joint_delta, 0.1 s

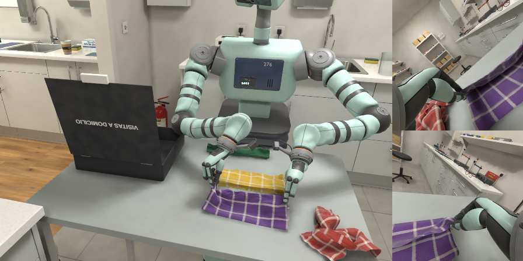R joints 49 16 -39 93 39 -133 148, 573 -101 64, 35 8 -94, 58 -80 15, 0, tips 12 35 106, 15 43 105, 6 37 54. L joints 56 46 -57 102 36 -68 91, 589 109 61, 29 -16 -94, -95 8 -31, 0, tips 12 -32 105, 14 -45 106, 5 -37 54. Torso joints 252. Base. Camera 1310 -8 598, -89 -18 -43, -20 98 1

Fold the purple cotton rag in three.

R498509478481494532504500t501512496i500492496m500500500 L488489492480480521497501t501489496i502511496m500500500 T511 B500500500
